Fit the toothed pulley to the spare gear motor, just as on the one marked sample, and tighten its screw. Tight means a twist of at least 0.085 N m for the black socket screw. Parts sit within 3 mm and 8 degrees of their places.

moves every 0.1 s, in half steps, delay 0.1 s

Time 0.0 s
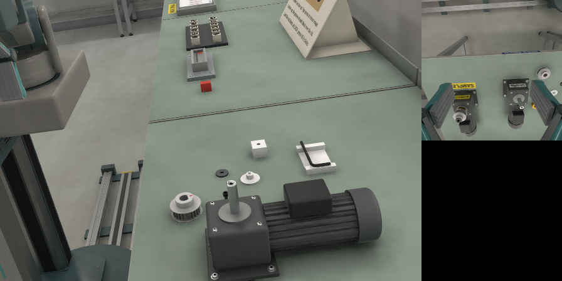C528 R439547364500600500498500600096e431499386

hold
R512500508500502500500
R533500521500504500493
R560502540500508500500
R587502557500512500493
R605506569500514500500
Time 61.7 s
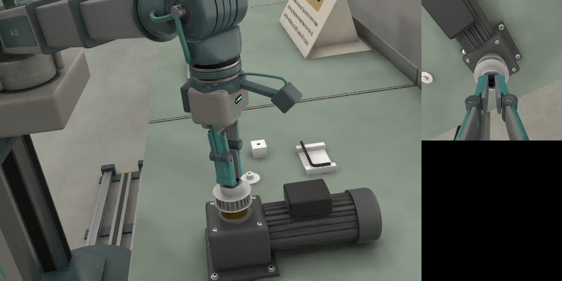C528 R496587392500600500449500414008e480535411

hold
R500498500500508500500
R500500500500496500500
R500500500500454500500
R500500500500408500500
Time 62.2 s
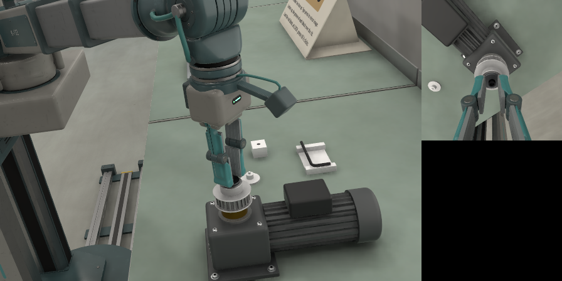C528 R496587392500600500440500420016e480534411

R500500500500374500500
R500500500500358500500
R500500500500352500500
R500500500500350500500
R500500500500350500500
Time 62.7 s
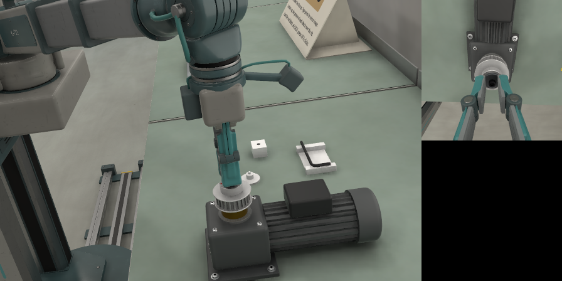C528 R496587392500600500512500401016e480534411

R500500500500350500500
R500500500500350500500
R500500500500348500500
R500500500500348500500
R500500500500350500500
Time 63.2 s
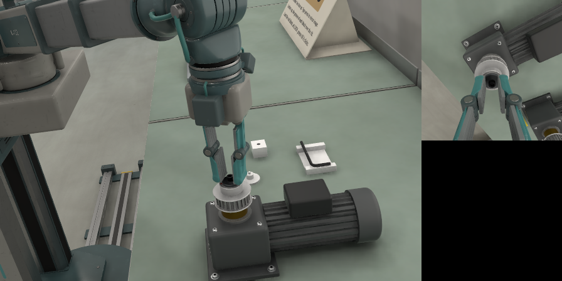C528 R496587392500600500596500471016e480534411

R500500500500350500500
R500500500500350500500
R500500500500350500500
R500500500500350500500
R500500500498348501500
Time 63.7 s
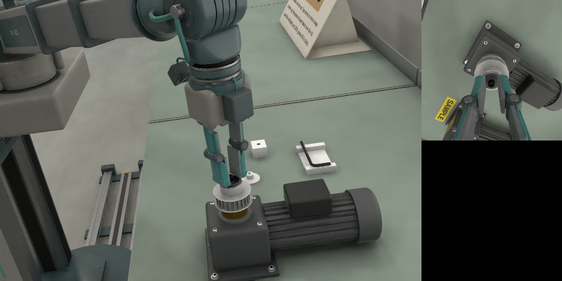C528 R496587392500600500573499568016e480534411

R500500500498348501500
R500500500500348500500
R500500500500350500500
R500500500500350500500
R500500500500350500500
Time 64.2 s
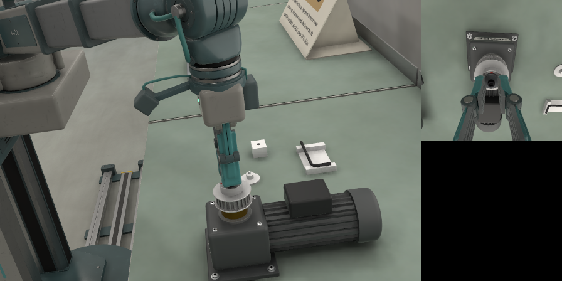C528 R496587392500600500477500597016e480534411

R500500500500350500500
R500500500500350500500
R500500500500350500500
R500500500500348500500
R500500500500348500500
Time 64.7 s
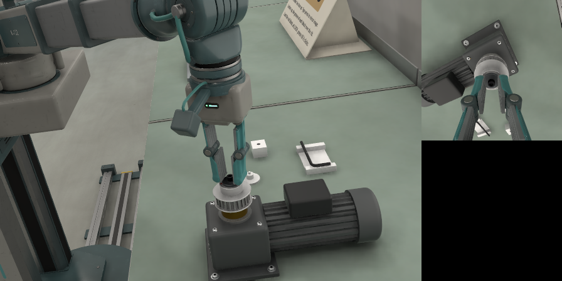C528 R496587392500600500404500529016e480535411

R500500500500356500500
R500500500499396498500
hold
R500500500500476500500
R500500500500492500483
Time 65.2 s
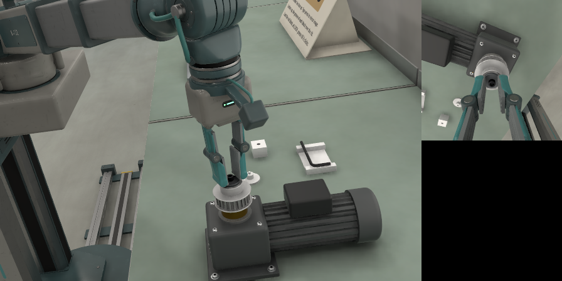C528 R496587392500600500410500455016e480535411

hold
hold
hold
hold
hold
